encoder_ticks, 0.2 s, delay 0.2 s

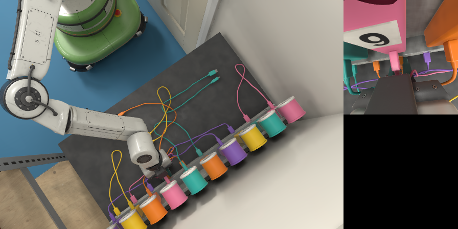R joints 52 90 -128 96 46 -36 76, 955 -127 53, 51 0 -86, 0 -100 0, 15. Torso joints 440. Base. Camera 877 -48 1124, -8 6 -100, 58 82 0
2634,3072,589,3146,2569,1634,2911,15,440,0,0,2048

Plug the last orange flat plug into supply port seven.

2655,3058,598,3163,2522,1622,2928,0,440,1,0,2049
